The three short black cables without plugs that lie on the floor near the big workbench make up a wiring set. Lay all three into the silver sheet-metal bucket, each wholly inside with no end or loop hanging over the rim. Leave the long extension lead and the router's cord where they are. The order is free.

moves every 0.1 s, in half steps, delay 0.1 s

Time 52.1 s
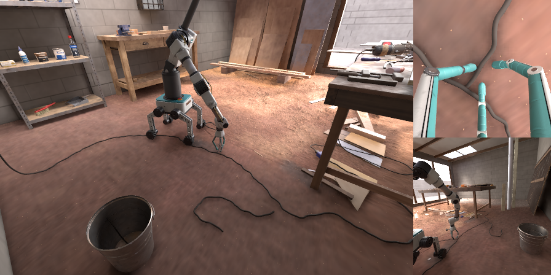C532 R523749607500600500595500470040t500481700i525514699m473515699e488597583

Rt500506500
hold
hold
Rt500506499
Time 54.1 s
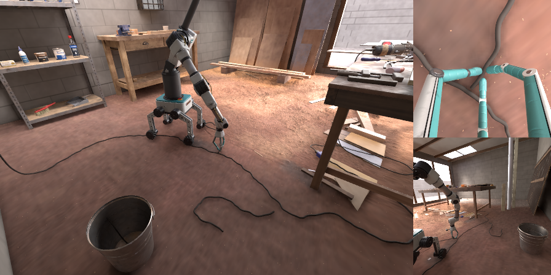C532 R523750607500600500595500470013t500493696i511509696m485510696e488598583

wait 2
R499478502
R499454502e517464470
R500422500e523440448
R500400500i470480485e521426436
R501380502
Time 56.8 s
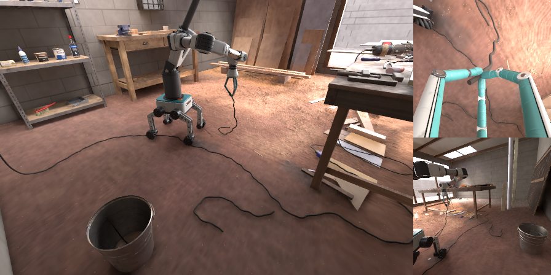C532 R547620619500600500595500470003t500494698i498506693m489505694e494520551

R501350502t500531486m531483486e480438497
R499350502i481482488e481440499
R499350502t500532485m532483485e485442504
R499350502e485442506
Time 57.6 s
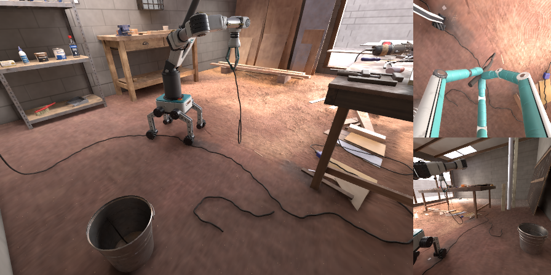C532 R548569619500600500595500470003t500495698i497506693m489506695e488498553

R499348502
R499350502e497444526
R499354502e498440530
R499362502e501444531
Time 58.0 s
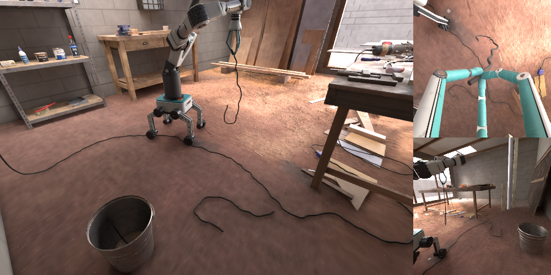C532 R548543619500600500595500470003t500495698i497506693m489506695e487488557

R499374504e499452527
R497394505
R501418502
R499446502
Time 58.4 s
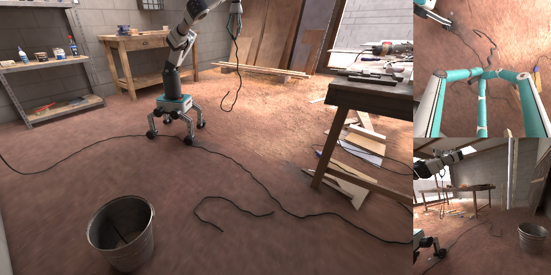C532 R548522619500600501595500470003t500495698i497506693m489506695e487480562

R499470502
hold
hold
Ri481481488
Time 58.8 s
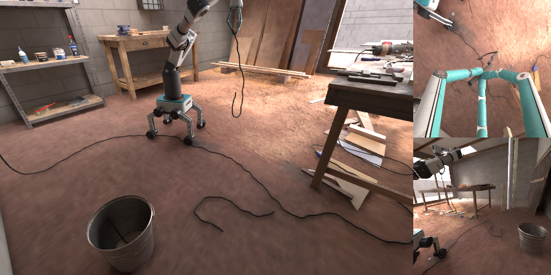C532 R548518619500600500595500470003t500495698i497506693m489506695e487478563

hold
hold
R497498505t500532485
hold
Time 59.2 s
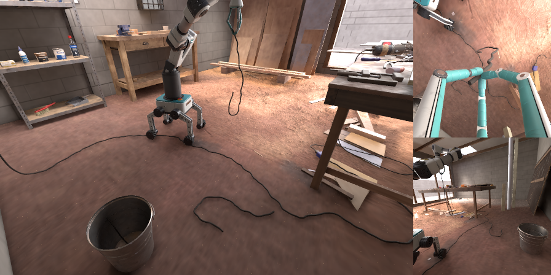C532 R548518619500600500595500470003t500495698i497506693m489506695e487478563

Rm533481484
R499498502t500532484
Ri480481487
hold
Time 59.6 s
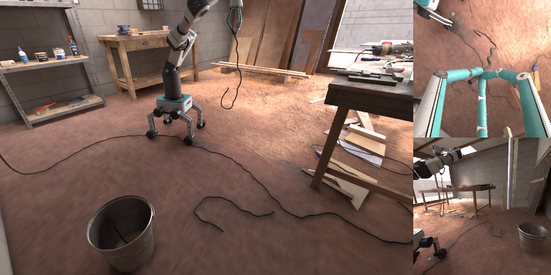C532 R547518619500600500595500470003t500495699i497506693m489506696e487478563

hold
hold
hold
hold
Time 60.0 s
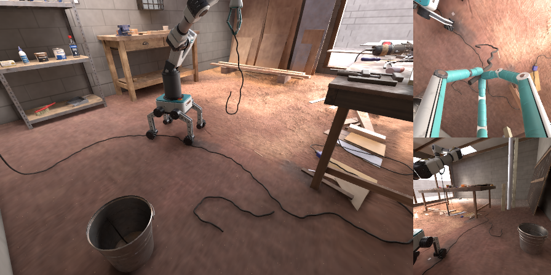C532 R547518619500600500595500470003t500495698i497506693m489506696e487478563

B502497497
B505491492
B509485486
B513478480
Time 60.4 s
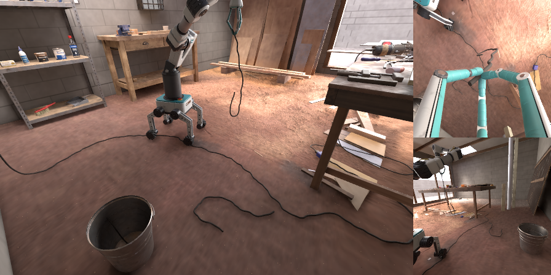C532 R547518615500600500595500468003t500495698i497506693m489506696e485479557

B516472475
R497498499 B519467470
B521463464
B524458460
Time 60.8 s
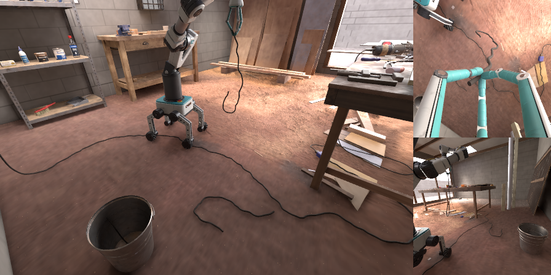C532 R543518591500600500592500461003t500495699i497506693m489506696e475479537

B527453456
B529448452
B531445448
B532441445
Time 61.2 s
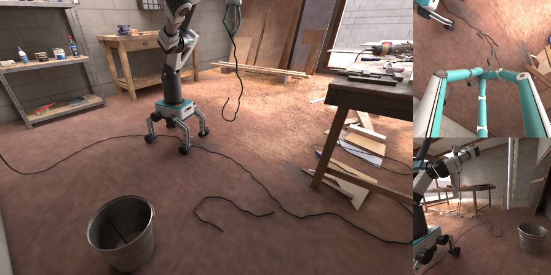C532 R532518552500600500586500449003t500495699i497506693m489506696e457479506

B534439442
B535436441
B536435439
B536434439
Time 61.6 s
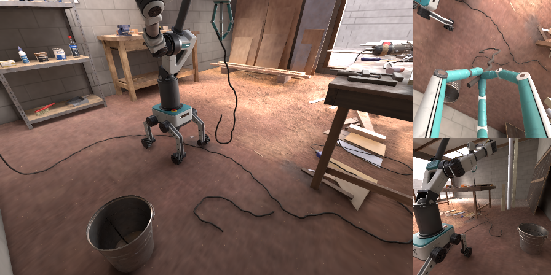C532 R511518505500600500576500435003t500495699i497506693m489507696e429479472

B536434438
B536433438
B535434439
B534436441
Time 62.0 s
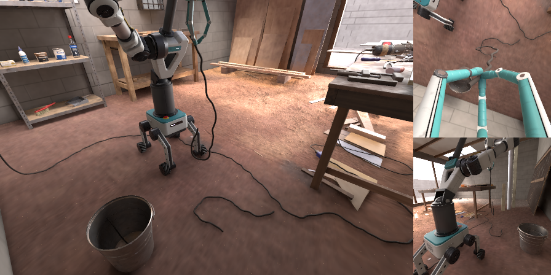C532 R479518460500600500563500423003t500495699i498506693m489507696e393479442

B534439442
B533441444
B531444447
B529447451
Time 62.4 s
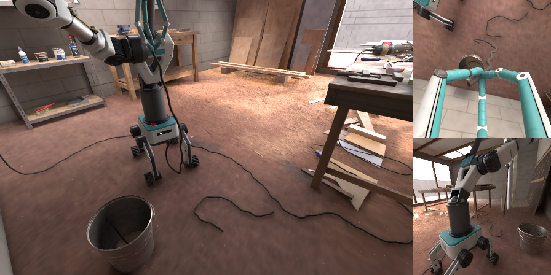C532 R444518424500600501550500413003t500495699i498506693m489507696e357478421

B527452455
B525456459
B522461463
B519467468
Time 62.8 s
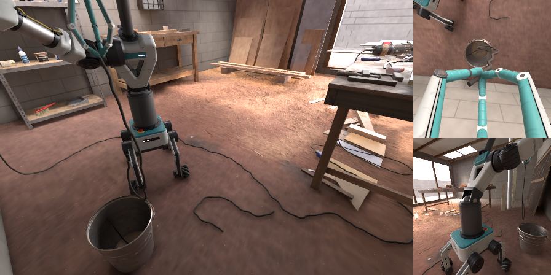C532 R412518400500600500538500407003t500495699i498506693m489507696e328478409

B516473474
B513478479
B510484485
B506490490
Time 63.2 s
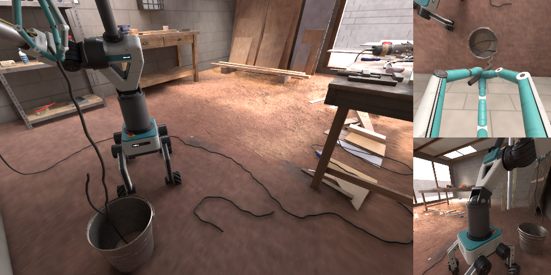C532 R392518388500600500531500405003t500495699i498506693m489507696e312478404

hold
hold
hold
hold
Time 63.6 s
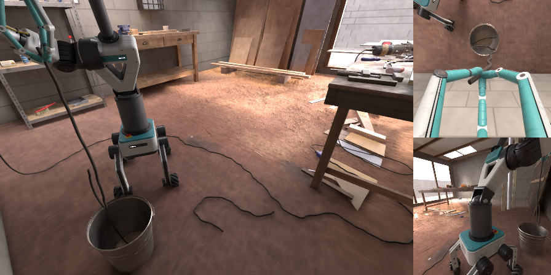C532 R391518388500600500530500405003t500495699i498506693m489507696e310478404

hold
hold
hold
hold
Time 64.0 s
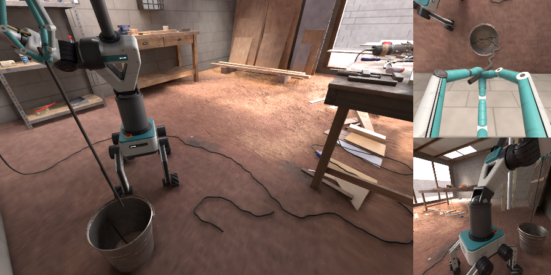C532 R390518387500600500530500405003t500495699i498506693m489507696e310478404

hold
hold
hold
hold
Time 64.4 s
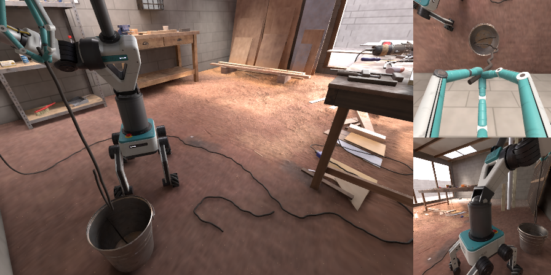C532 R390518387500600500530500405003t500495699i498506693m489507696e310478404

hold
hold
hold
hold
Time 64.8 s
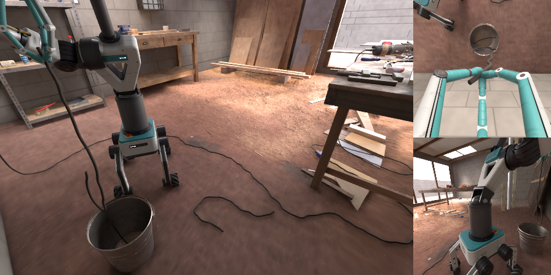C532 R390518387500600500530500405003t500495699i498506693m489507696e310478404

hold
hold
hold
hold
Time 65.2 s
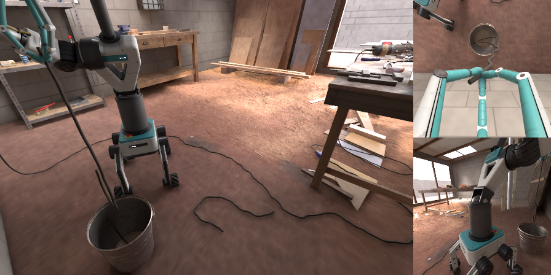C532 R390518387500600500530500405003t500495699i498506693m489507696e310478404

hold
hold
hold
hold
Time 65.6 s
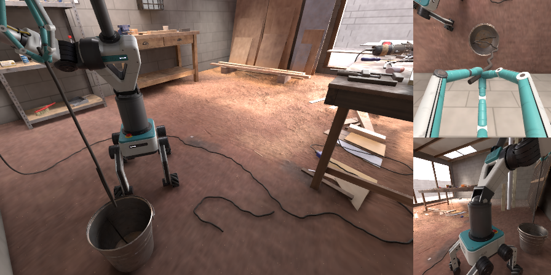C532 R390518387500600500530500405003t500495699i498506693m489507696e310478404

hold
hold
hold
hold
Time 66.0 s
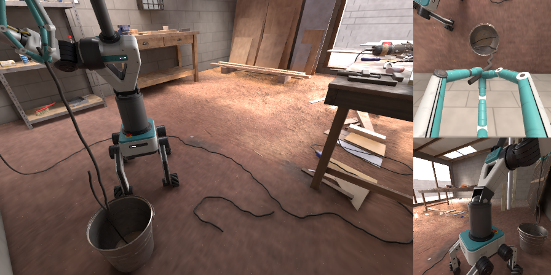C532 R390518387500600500530500405003t500495699i498506693m489507696e310478404

hold
hold
hold
hold
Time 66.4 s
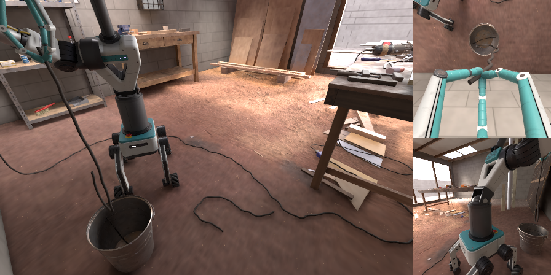C532 R390518387500600500530500405003t500495699i498506693m489507696e310478404

hold
hold
hold
hold
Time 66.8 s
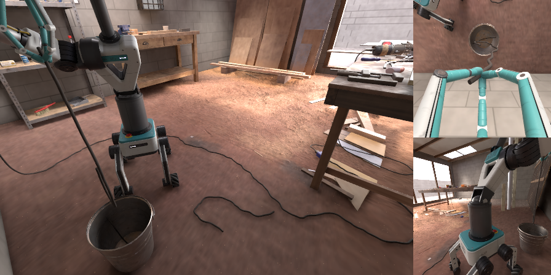C532 R390518387500600500530500405003t500495699i498506693m489507696e310478404

hold
hold
hold
hold
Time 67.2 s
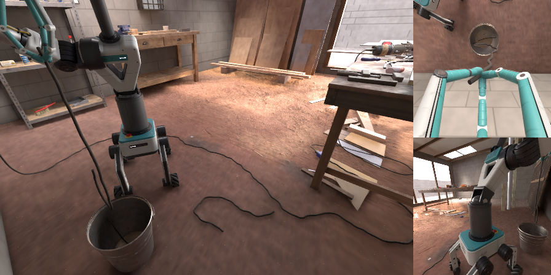C532 R390518387500600500530500405003t500495699i498506693m489507696e310478404

hold
hold
hold
hold
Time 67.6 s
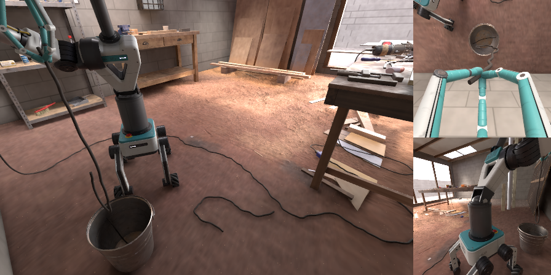C532 R390518387500600500530500405003t500495699i498506693m489507696e310478404

hold
hold
hold
hold
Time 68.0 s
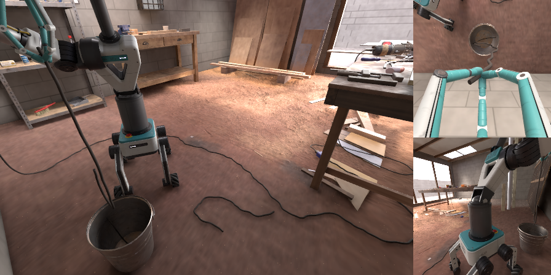C532 R390518387500600500530500405003t500495699i498506693m489507696e310478404

hold
hold
hold
hold
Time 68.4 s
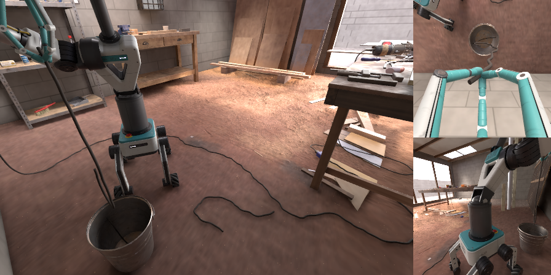C532 R390518387500600500530500405003t500495699i498506693m489507696e310478404

hold
hold
hold
hold
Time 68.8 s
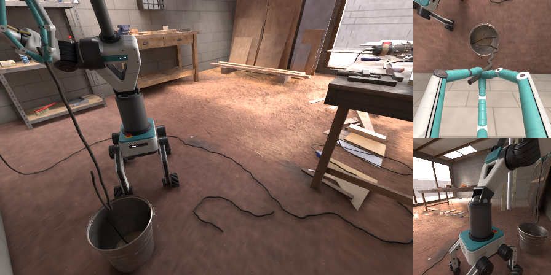C532 R390518387500600500530500405003t500495699i498506693m489507696e310478404

hold
hold
hold
hold
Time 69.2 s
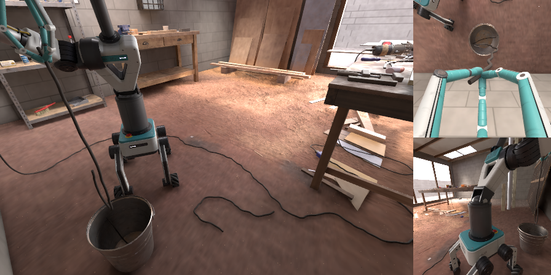C532 R390518387500600500530500405003t500495699i498506693m489507696e310478404

hold
hold
hold
hold
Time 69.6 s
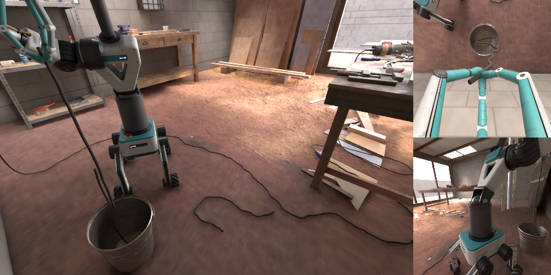C532 R390518387500600500530500405003t500495699i498506693m489507696e310478404

hold
hold
hold
hold
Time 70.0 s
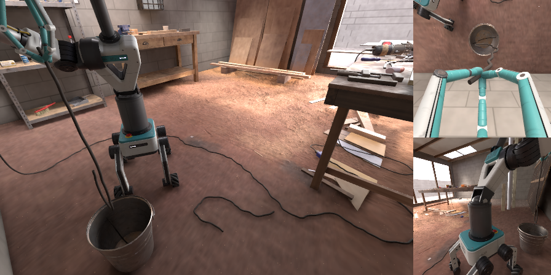C532 R390518387500600500530500405003t500495699i498506693m489507696e310478404

hold
hold
hold
hold
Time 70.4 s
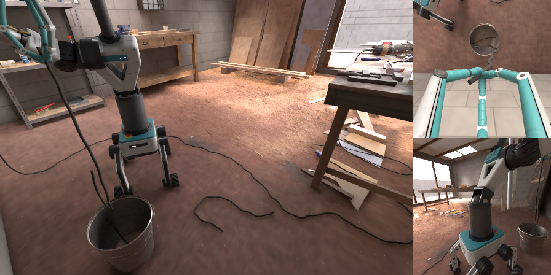C532 R390518387500600500530500405003t500495699i498506693m489507696e310478404

hold
hold
hold
hold
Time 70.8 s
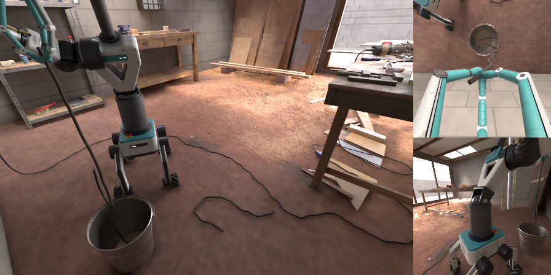C532 R390518387500600500530500405003t500495699i498506693m489507696e310478404

hold
R503500503
R506518506
R511538510
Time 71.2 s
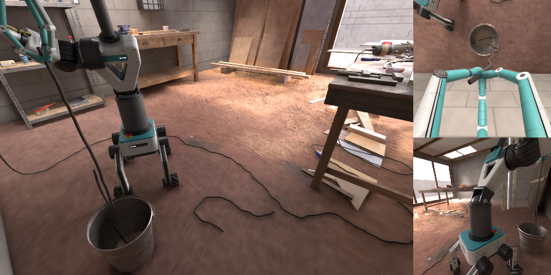C532 R391518387500600500530500405003t500495699i498506693m489507696e310479404

R512560513
R514574513
R514586513e486536485
R514596513e486538485
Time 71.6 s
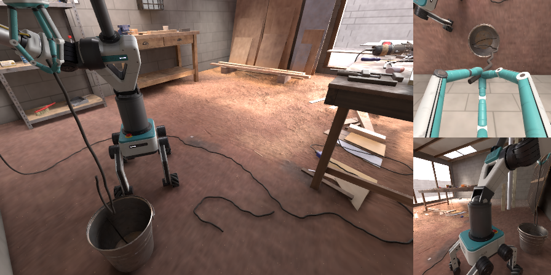C532 R393529389500600500530500405003t500495699i498506693m489507696e309484401

R509608510e485546482
R506618506e486554478
R503624503e486556480
R502628505
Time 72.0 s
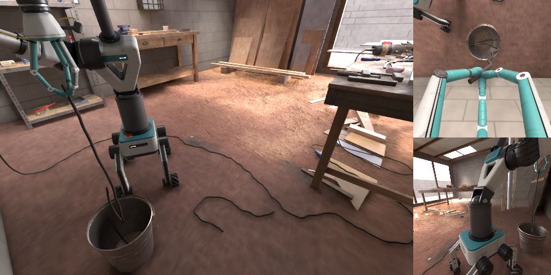C532 R394551390500600500530500405003t500495699i498506693m489507696e307491399

R501630503
R501630503
R501628503e493560483
R501628503e497558484
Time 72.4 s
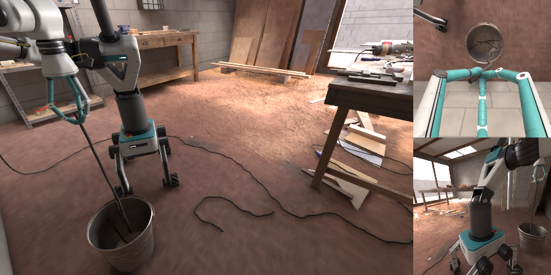C532 R394571390500600500530500405003t500495699i498506693m489507696e306501395

R502628501e501560484
R503630499e506562483
R507628492e510562482
R509626486e517562483
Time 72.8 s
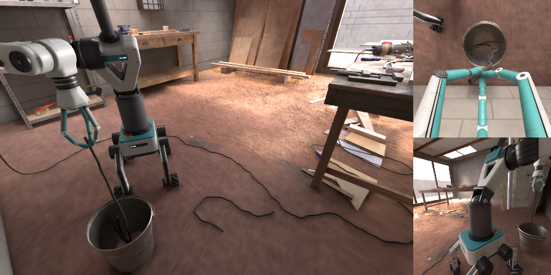C532 R394595390500600501530501405003t500495699i498506693m490507696e307511392

R515624476e523566483
R517624470498500499500t500533484e529568483
R521622465e533568484
R521624463498502499500e537568485
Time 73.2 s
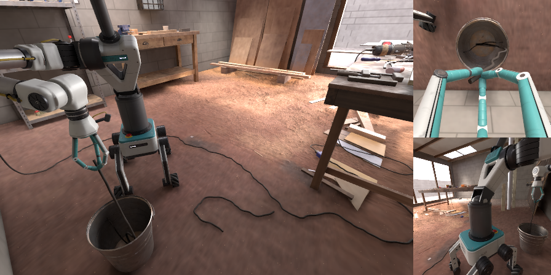C532 R397616385500600500530501405003t500495699i498506693m490507696e312521389

R521624459498520499500e538570488
R518620455498542499500e537572490
R507616449498570499500e529572495
R494616443498590499500e522574499
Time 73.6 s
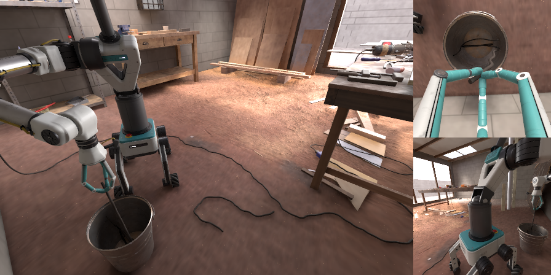C532 R400640377500600501510501400003t500495699i498506693m490507696e319533387

R478616448498604499500e509572505
R464616458496608499500
R453616477494610498500
R446614496490608499500
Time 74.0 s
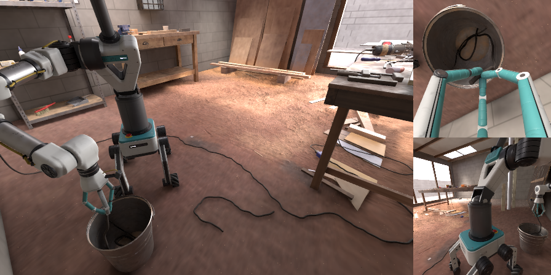C532 R396658369499600500456500410003t500495699i498506693m490507696e319544388

R446616515489610500500
R450616527486610504500
R462616542487610506500m532480483e520570515
R476616551487610508500e538576518
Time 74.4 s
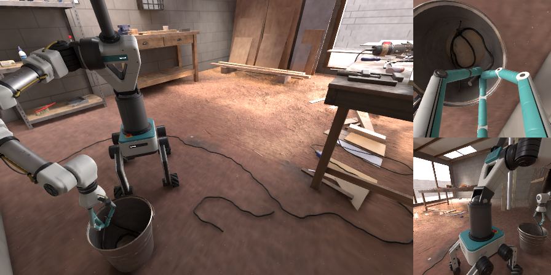C532 R387679371497600495410495456002t500495699i498505693m490508696e318556391

R488618553488612509500e552586520
R495620551490614509500e560596529
R497622545495616509500
R496622543496616505500
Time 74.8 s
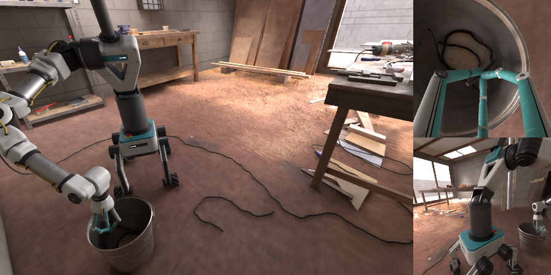C532 R384702381487599496405489530002t500496699i498505693m491509696e327570395

R499616540497612501500
R500612536497606501500
R502604530497596501500m532478483
R504596525497588501500i480481487
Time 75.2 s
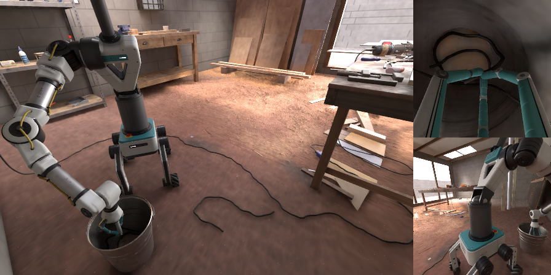C532 R385720387486599504437487577001t500498698i496505693m491509696e335586405

R505582521497578501500t500530485
R507572515496568499500t500525487i498495500m532471481
R507558511496558499500t500523489m531470481
R508548507496548499500
